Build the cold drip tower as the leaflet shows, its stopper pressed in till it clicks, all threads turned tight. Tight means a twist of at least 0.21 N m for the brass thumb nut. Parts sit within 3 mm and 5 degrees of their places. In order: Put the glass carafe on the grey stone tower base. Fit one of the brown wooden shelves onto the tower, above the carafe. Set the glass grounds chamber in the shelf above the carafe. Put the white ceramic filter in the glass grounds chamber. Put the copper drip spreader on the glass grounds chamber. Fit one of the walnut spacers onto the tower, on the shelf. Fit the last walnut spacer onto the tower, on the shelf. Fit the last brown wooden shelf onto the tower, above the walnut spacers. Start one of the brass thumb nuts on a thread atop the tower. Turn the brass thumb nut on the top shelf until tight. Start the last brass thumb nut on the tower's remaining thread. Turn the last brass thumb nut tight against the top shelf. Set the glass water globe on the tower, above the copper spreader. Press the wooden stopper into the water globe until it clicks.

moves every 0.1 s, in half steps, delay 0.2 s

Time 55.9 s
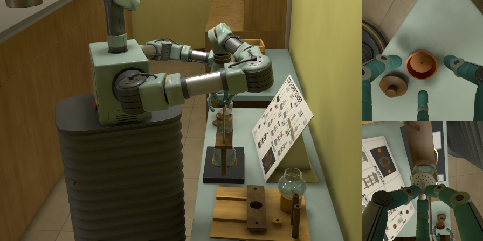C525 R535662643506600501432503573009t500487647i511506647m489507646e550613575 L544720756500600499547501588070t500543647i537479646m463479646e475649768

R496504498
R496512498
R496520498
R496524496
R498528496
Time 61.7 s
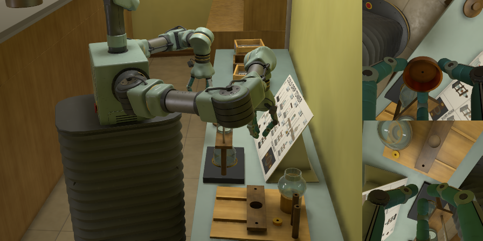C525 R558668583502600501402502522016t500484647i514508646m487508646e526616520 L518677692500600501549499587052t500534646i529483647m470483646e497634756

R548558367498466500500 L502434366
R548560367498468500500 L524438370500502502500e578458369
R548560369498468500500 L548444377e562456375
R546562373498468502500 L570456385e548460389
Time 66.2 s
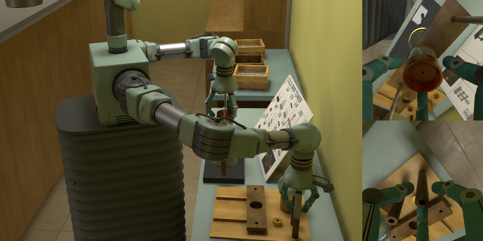C525 R577705533500600500403500478031t500477647i521512646m480512646e513630507 L535675643500600500551500586067t500542646i536479647m464479646e525631710

hold
Rt500505500i496498500m504498500
hold
Rt500505500i496498500m504498500
Rt500505500i496498500m504498500
Rt500505500i496498500m504498500
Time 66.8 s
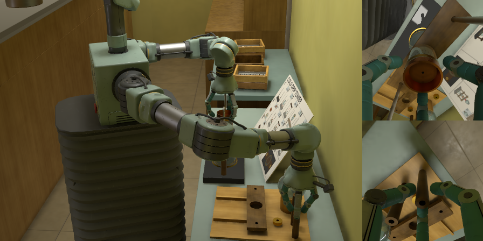C525 R577705533500600500403500478024t500481647i518510647m483510647e513630507 L535675643500600500551500586067t500542646i536479647m464479646e525631710

Rt500505500i496497500m504498500
Rt500503500i496497500m504497500
Rt500503499i496497498m505497498
Rt500510495i488493493m513492493
Rt500516491i481489487m520488487
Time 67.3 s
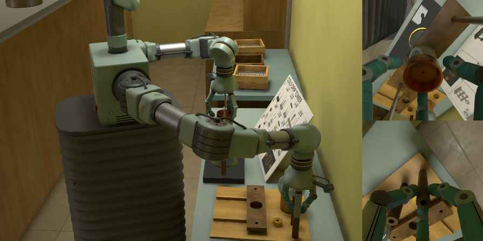C525 R577705534500600500403500478016t500485647i515509647m485509647e513630507 L535675643500600500551500586067t500542646i536479647m464479646e525631710

R498488502t500518490i479488486m521488485 L498488502
R498472502i480489487 L498472502
R498452502t500516491 L496454502
R496440502m520488487 L494438502
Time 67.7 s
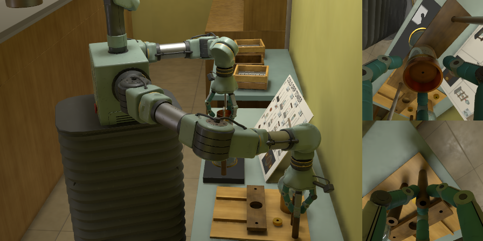C525 R577705534500600500403500478013t500487646i513508646m487508646e513630507 L535674643500600500551500586067t500542646i536479647m464479646e525631710

R496422504 L486428512
R494402508 L474420526
R492382520498498500500 L451432547500502500500
R487368534e506450508 L427456571e479484562
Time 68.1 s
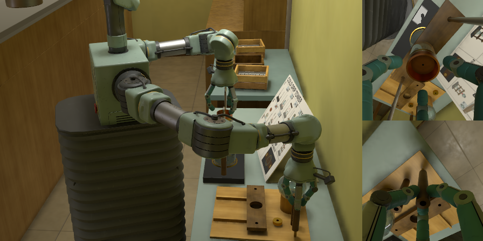C525 R577698534500600500403500477013t500487646i513508646m487508646e512628507 L534667643500600500551500586067t500542646i536479647m464479646e525625710

R481364554 L411486591e473512582
R477368574500498500500 L406514605e467538594
R471382592 L418536615
R466398608500496502500 L436550623
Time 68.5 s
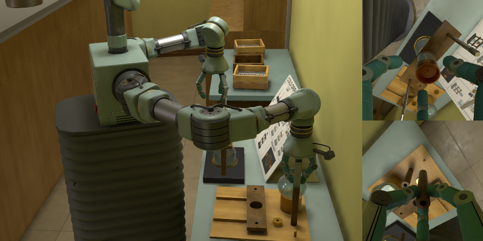C525 R576679538500600500403500477013t500487646i513508646m487508646e512621507 L525659652500600500552500586067t500542646i536479647m464479646e522621719

R462414619 L460558629
R460428629 L482564634
R458438635500498500500 L502566634
R456446639500498500500 L518566634
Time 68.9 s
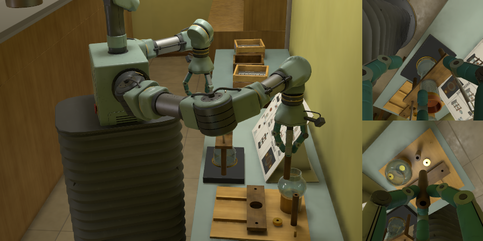C525 R572663553500600500403500475013t500487646i513508646m487508646e516614511 L515665670500600500552500586067t500542646i536479647m464479646e514629736

R456448639m520487487 L530566632
R456450639500498500500 L540564631500502498500
R456450639 L548566629
R454450641502496502500 L552566627
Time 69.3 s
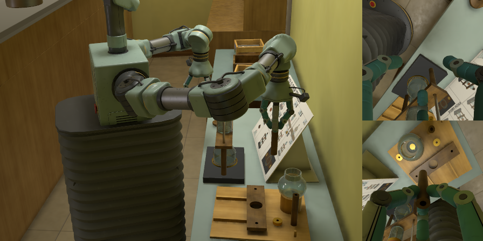C525 R566654574500600499403500474013t500487646i513508646m487508646e523608519 L517676690500600500552500586067t500542646i536479647m464479646e498634755

R456450639 L554570625
R456450639 L554572623
R456450639500498500500 L552578619
R456450639 L550582615
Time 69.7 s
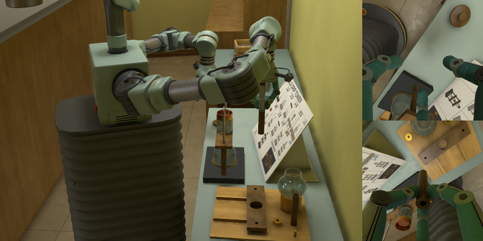C525 R559646596500600500404500473013t500487646i513508646m487508646e532602533 L525686710500600499552501585067t500542646i536479647m464479646e483638766

R456450639500498500500 L546592605
R456450637502498500500 L541600593
R456450637502496500500 L531598572502502498500
R456450637 L519588548
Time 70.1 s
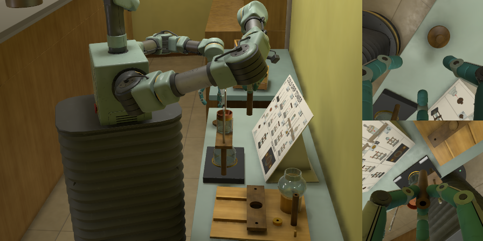C525 R553639617500600499404500472013t500487646i513508646m487508646e539596551 L533699728500600499553501585067t500542646i536479647m464479646e476642769

R456452637 L510564526
R454454637500498500500 L504538510502500500500
R454462635
R456476631500496500500
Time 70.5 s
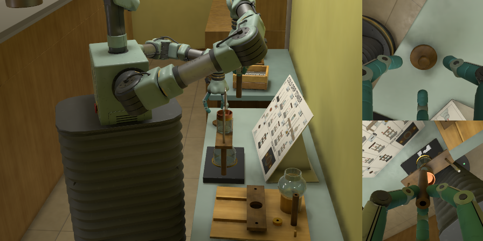C525 R547631639500600499404500471013t500487646i513508646m487508646e542589571 L538714738500600499553500585067t500542646i536479647m464479646e474648769

R464494611
R473516582
R483524550
R492520522
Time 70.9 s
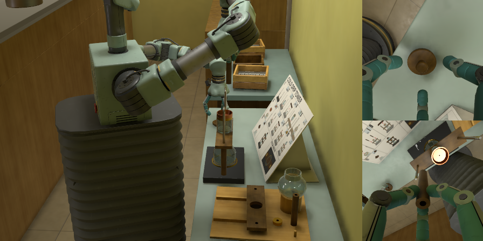C525 R540627660500600499405499469013t500487646i513508646m487508646e539585592 L538716738500600500553500585067t500542646i536479647m464479646e475650769

hold
hold
hold
R496498498
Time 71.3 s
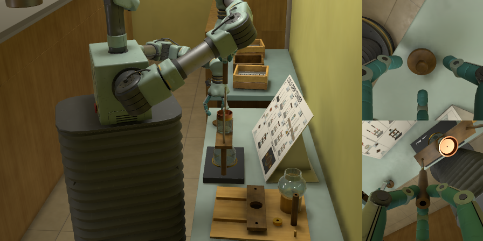C525 R538630667500600499405500469013t500487646i513508646m487508646e539587598 L538716738500600500553500585067t500542646i536479647m464479646e475650768

hold
Ri481488488m520487487
hold
R498500494 L500496496
R498500492 L500496494
R498500492
hold
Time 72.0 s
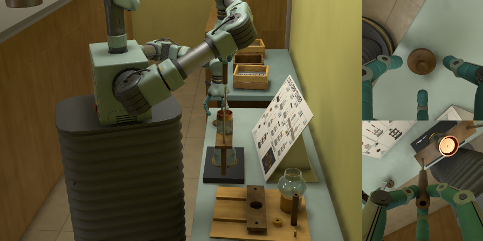C525 R538630667500600499405500469013t500487646i513508646m487508646e540587598 L538716738500600500553500585067t500542646i536479647m464479646e475650768

hold
hold
R500506498 Lt500497500i497502500m503501500
R502514498 Lt500489500i490506500m510506500
R502522498 Lt500488500i490506500
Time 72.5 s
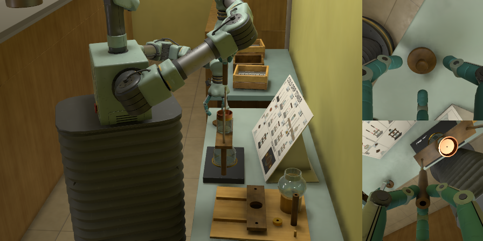C525 R538631666500600499405500469013t500487646i513508646m487508646e540587598 L538716738500600500553500585067t500542646i536479647m464479646e475650768

R500522498 Lt500488500i489506500m510506500
R498516498 Lt500498499i497502499m502501499
Lt500493498i490506497m510505497
Lt500498500i499501500m502501500
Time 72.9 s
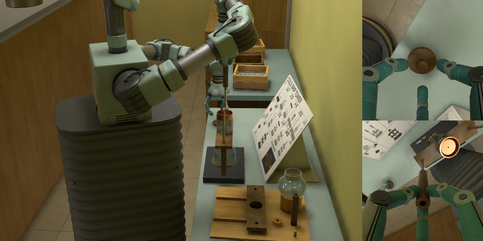C525 R539634666500600499405500469013t500487646i513508646m487508646e541589598 L538716738500600500553500585045t500530646i527485647m473485646e475650768

Lt500493499i492505498m508505498
Lt500500502i501500502m499500502
Lt500498500i496502499m504502499
R498500496 Lt500501501i502498501m498499501
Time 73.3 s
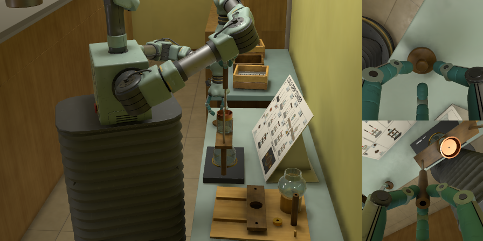C525 R538635666500600499405500469013t500487646i513508646m487508646e541590598 L538716738500600500553500585034t500526646i521488646m479487645e475650768

R498514496502500498500 Lm499499501
R496532494
R496554494504500498500
R496568496
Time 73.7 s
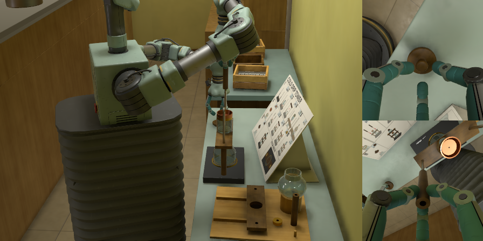C525 R538635666500600499405500469013t500487646i513508646m487508646e541590598 L538716738500600500553500585032t500525646i520488646m480488646e475650768

R498578496
R498584498i481490488m519486486
R498586498
R496586498
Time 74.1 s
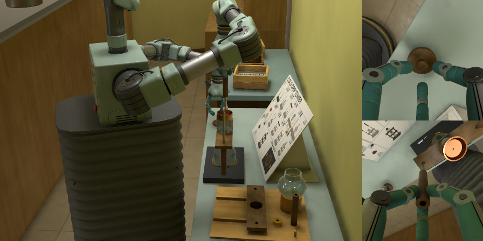C525 R538647666501600501405501469013t500487646i513508646m487508646e546600596 L538716738500600500553500585034t500525646i521487646m478487647e475650768

R498584496
R498580496i483488489m521487487e516566502
R498566496
R496548498
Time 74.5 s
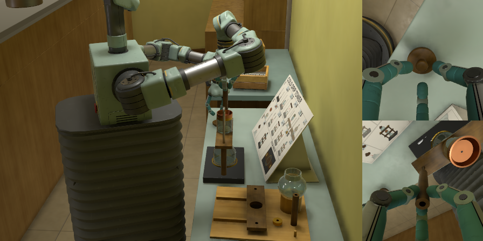C525 R538659666501600501405501469013t500487646i512508645m486507646e548607596 L538716738500600500553500585034t500525646i521487646m478487647e475650768

R496528498
Rm522488486
hold
hold
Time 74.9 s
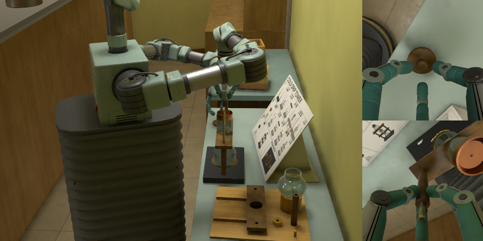C525 R538668666501600501405501469013t500487646i512508645m486507646e549614596 L538716738500600500553500585034t500525646i521487646m478487647e475649768

Rt499513493i487491492m517491490
Rt500504498i495497498m506497497
Rt500499500i501500500m499500500
Rt500498500i502501500m498501500
Rt500497500i503502500m497502500
Rt500496500i503502500m497502500
